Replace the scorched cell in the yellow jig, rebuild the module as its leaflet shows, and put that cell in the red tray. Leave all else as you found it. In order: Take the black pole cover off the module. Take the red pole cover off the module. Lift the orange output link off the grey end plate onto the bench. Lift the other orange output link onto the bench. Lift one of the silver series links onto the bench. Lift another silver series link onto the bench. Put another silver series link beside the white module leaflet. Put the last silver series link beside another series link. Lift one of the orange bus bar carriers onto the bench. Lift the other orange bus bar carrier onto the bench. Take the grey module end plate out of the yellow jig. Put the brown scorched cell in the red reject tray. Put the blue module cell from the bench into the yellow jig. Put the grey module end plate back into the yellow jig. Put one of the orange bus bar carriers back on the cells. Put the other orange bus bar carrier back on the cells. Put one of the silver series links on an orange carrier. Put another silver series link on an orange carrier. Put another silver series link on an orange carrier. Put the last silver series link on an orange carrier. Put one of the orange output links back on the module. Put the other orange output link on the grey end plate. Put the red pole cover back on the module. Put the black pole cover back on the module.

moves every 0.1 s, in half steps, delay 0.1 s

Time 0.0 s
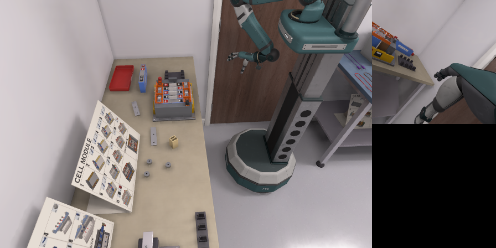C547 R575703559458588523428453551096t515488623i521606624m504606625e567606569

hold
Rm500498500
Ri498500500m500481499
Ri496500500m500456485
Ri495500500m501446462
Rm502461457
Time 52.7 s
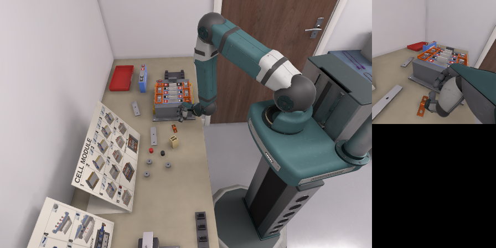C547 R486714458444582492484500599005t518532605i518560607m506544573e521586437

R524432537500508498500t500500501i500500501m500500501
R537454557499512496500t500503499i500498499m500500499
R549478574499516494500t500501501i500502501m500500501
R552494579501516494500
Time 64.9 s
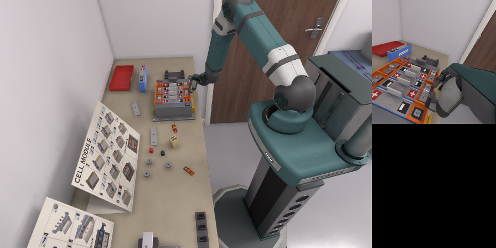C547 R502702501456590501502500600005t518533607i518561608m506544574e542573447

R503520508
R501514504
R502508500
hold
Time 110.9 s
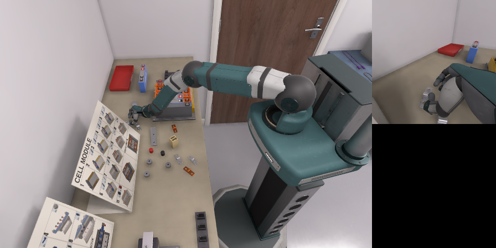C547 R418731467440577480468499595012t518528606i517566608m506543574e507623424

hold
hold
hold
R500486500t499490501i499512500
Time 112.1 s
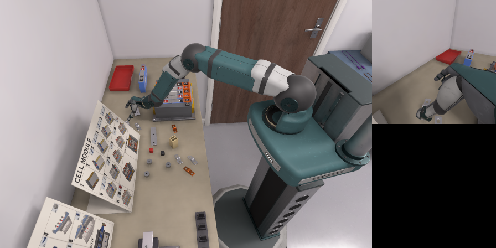C547 R419713469439577481469499595057t516498624i515597625m506543574e507604425

R522464523500504498500
R526472528500506498500
R529478530500506498500
R531482534500506498500
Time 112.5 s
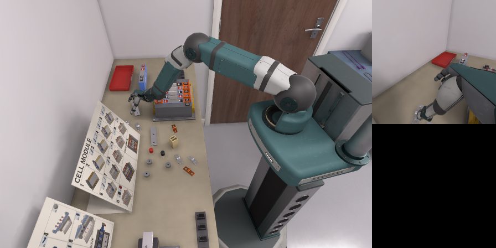C547 R424707474440578482472500596058t515497624i515596625m506543574e509598427

R531482534502506498500
R534484535502506498500
R532486536500506498500
R534488535500506498500
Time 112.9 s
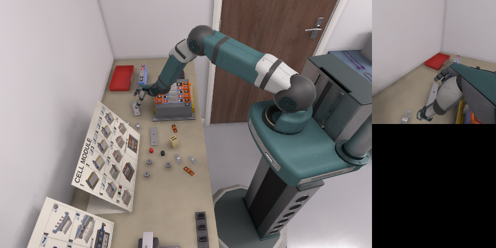C547 R430704481440579486476500597058t515497624i515596625m506543574e512594430

R534486537500506498500
R534488537500506498500
R534488535500506498500
R532486536500506498500
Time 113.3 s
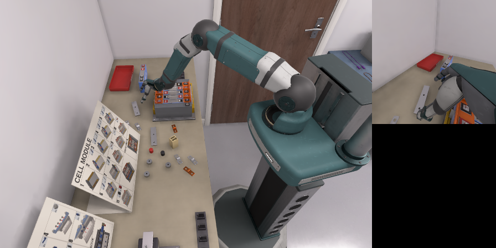C547 R437701489440580489481500598058t515497624i515596625m506543574e516590433

R532486538500506498500
R534490535500506498500
R536490537500506498500
R534494537502506498500
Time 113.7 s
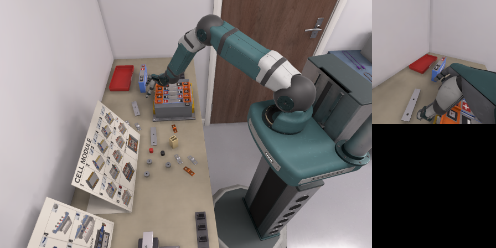C547 R444699497441580492486500599058t515497624i515596625m506543574e519588436

R534498537502506498500
R534500537500506498500
R534500537500508498500
R534502537500506498500
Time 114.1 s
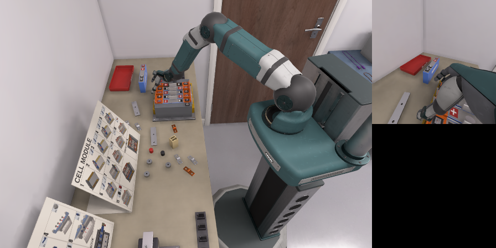C547 R451698505442581495491500600058t515497624i515596625m506543574e523587440

R531506534500506498500
R522516523
R510524511500502500500
R505522503
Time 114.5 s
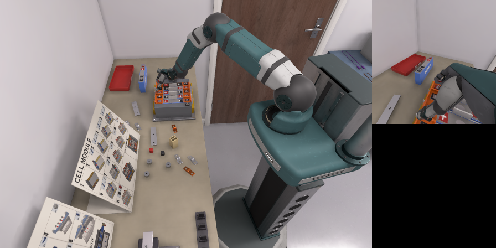C547 R456701510443582497494500600058t515497624i515596625m506543574e526589443

R502516502
hold
hold
hold
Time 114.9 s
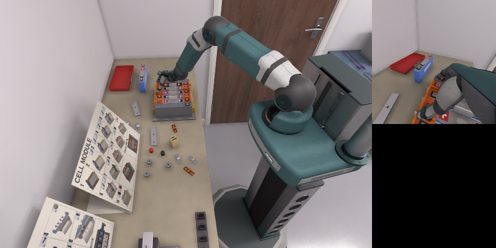C547 R457703511443582497495500600058t515497624i515596625m506543574e525592444

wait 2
R502510498
R501520496
R499524496
R500520498
R500514500
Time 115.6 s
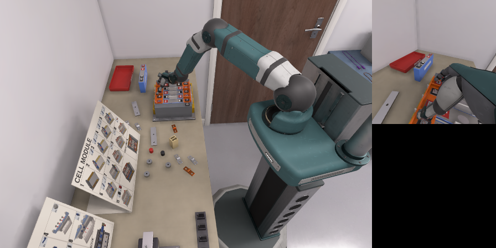C547 R457707510443582497495500600058t515497624i515596625m506543574e525594444

R500508502
R500504500
hold
hold
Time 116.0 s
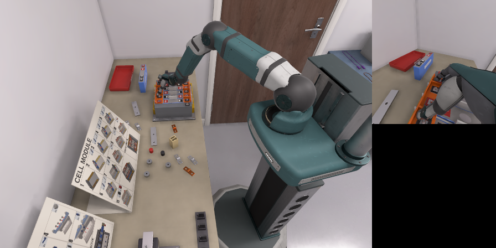C547 R457709510443582497495500600058t516497624i515596625m506543574e525596444

Rt499500500
Rt499506500i500495500
hold
Ri500495500
Rt499504498i499496498
Rt499506501i500495501
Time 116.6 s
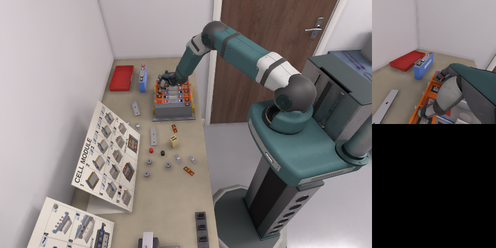C547 R457709510443582497494500600052t516501624i516593625m506543574e525596444

Rt499511501i500490501m500500497
Rt500515502i501486502
Rm500500497
Rt499515500m500500497
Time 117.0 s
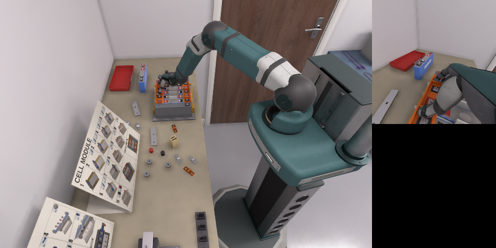C547 R457709510443582497495500600050t516502625i515591625m506543572e525596444

Ri500486500m500500497
Rm500500497
hold
Rm500500497
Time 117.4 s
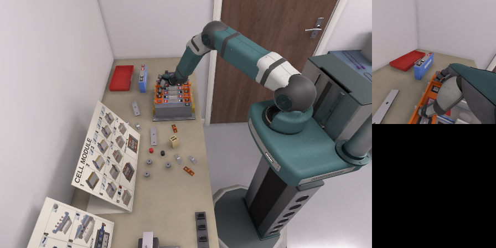C547 R457709510443582496494500600050t516502625i515591626m506543567e525596444

R502496502
R502490502m500500497
R501476504
R500464502
R500464500t501515500m500501499
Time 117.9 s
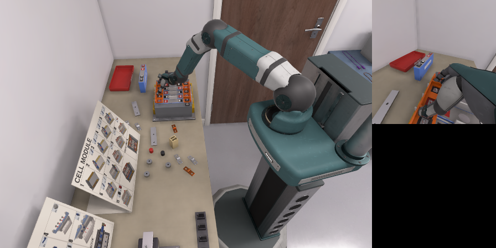C547 R457706510443582497495500600050t515502624i515591625m507543564e525594444

R500470500
R500478500
R500484500
hold
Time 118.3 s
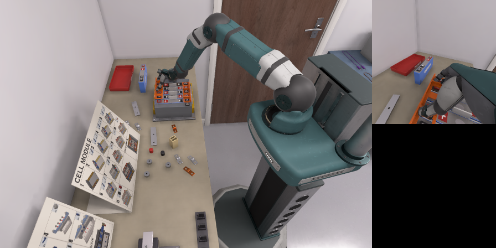C547 R457700510443582497495500600050t515503624i515591625m506544563e526589443

hold
hold
R510490484
R522484468500498500500
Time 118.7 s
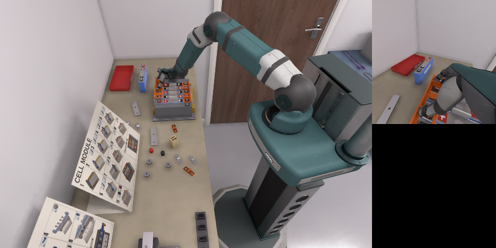C547 R457699510443582497495500600050t515503624i515591625m506544563e526588443

R536486446
R548496426
R554500417500498500500
R556502413500496498500
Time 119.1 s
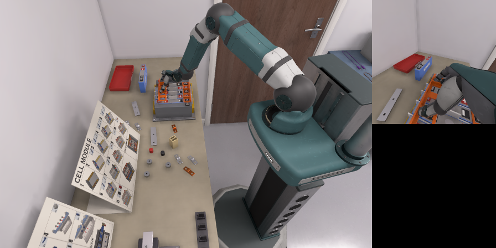C547 R464697500443582497494500600050t515503624i515591625m506544563e527579440

R557500411
R556500413
R556502413500498500500
R555502411500496500500
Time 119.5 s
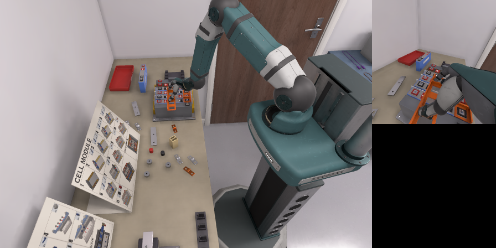C547 R477697482443582496492500600050t515503624i515591625m506544563e529571437

R553502411
R554506413498496500500
R551522420
R544544429500496500500
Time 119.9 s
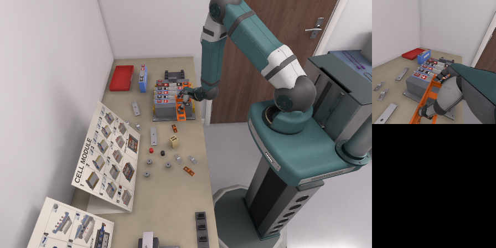C547 R490697464443582495490499599050t515503624i515591625m506544563e529568434

R532570445500496498500
R523590462
R516596473498498500500
R513592478
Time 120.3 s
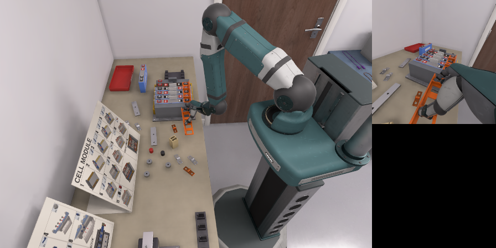C547 R498713451444582493487500599050t515503624i515591625m506544563e522588439

R510576484
R507558493
R504542497
R502532500
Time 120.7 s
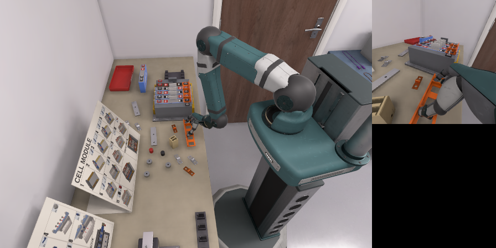C547 R499727448444582492487500599050t515503624i515591625m506544563e520600440

R500522500
R500514502
hold
hold
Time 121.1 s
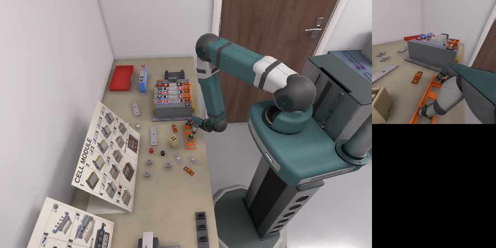C547 R500733448444582492487500599050t515503624i515591625m506544563e519606441

R500500500
hold
Rt501511500i500490500
Rt500504500i500496500
Rt500499500i500501500
Rt500497500i500503500
Rt500495500i500505500
Rt500492500i501507500m500499505
Rt500495500i501504500m500499507
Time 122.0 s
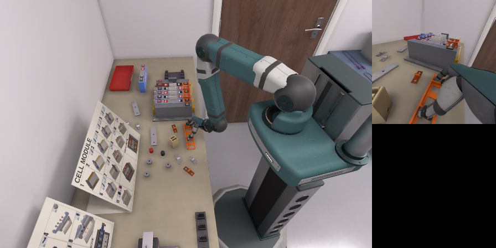C547 R500733448444582492487500599056t516499624i515595625m506544563e519606441

Rm500499507
Rm500500506
R500492500
R500484500
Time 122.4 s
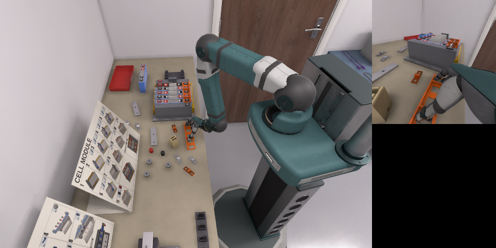C547 R500733448444582492487500599062t515494624i515599625m506543572e519606441

R500478500m500500501
R502476500
R500476500
R500480500
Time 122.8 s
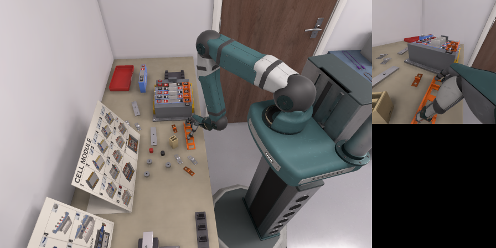C547 R500728448444582493487500599062t515494624i515599625m506543574e520602441

R500484500
R500490500
R500494500
hold
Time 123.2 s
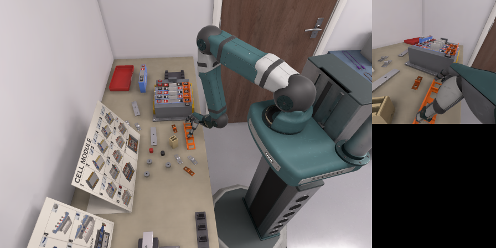C547 R500725448444582493487500599062t515494624i515599625m506543574e520598440

hold
hold
R501482504t500503501i500496501
R499462510502500500500t500508501i500492501m500500499
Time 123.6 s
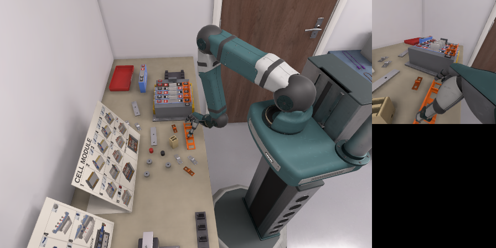C547 R500724448444582492487500599062t515494624i515599625m506543574e520598440

R500440516502502498500t500503501i500497501m500501500
R501422520t500507501i500494501m500500499
R500410530499502496500t500499500i499500500m500500501
R500414540501504494500t500504500i500495500m500500499
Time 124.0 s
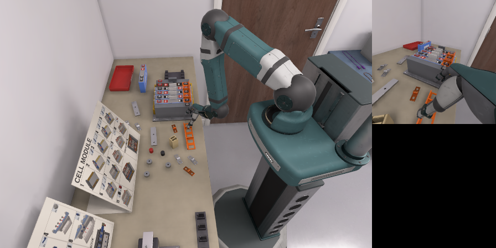C547 R500710452445583494488499599052t516501626i515592627m506543573e523585439

R499434563501504492500t500508500i500491500m500500497
R498460583501506490500t500510501i501490501
R498480597502506490500t500493499i500509499m500500502
R501492601502504488500
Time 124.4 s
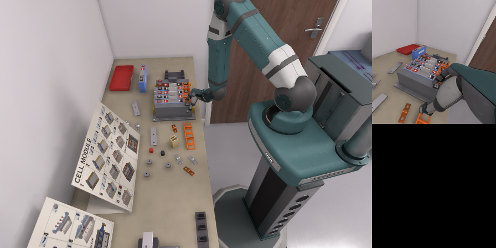C547 R499698467450586496492500600041t516508626i516584627m506543571e533567437

R503496603500504488500
R503496603500502488500i500503499
R503498601500502488500
R504500594501500490500
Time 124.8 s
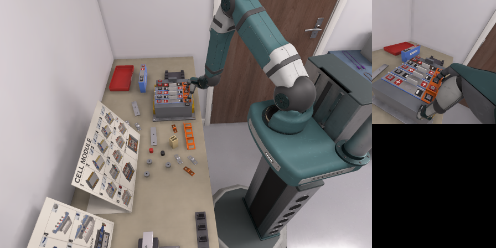C547 R499698488457590497494500600058t516497625i515596625m506543574e539566441

R503504576501500492500
R504508556501500494500
R505516532
R504522512
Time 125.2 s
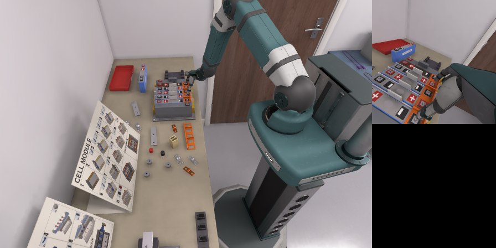C547 R499699503463593497494500600058t516497625i515596625m506543574e541570445

R503520504
R502514502
R502508500
hold
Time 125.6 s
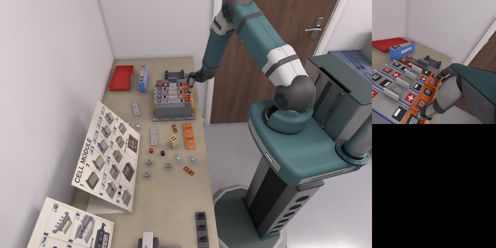C547 R500703504463593498494500600058t516497625i515596625m506543574e541574447

R500500500
hold
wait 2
R500510498
R500520498
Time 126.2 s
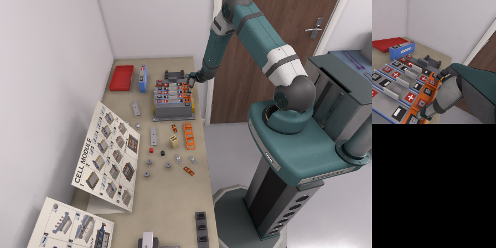C547 R500703504463593498494500600058t516497625i515596625m506543574e541574447

R500524500
R500520500
R502514500
R502510500
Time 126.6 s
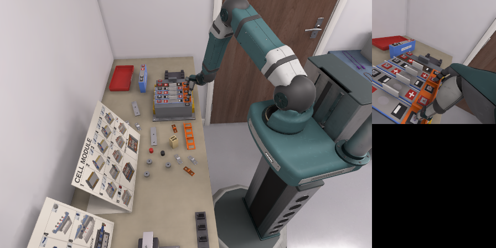C547 R500707504463593498494500600058t516497625i515596625m506543574e540578449

hold
Rt499501499
R502512500
hold
R502508500t499502500
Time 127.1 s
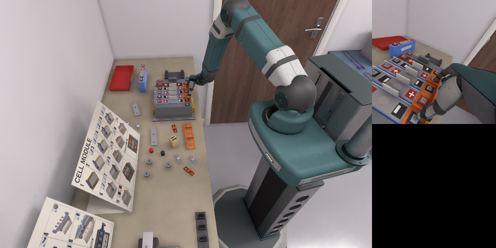C547 R500707504462593498494500600059t516496624i515596625m506543574e540578449

R500500500i499499500
R500490500t498502501
R500482500
R502480500t500500501
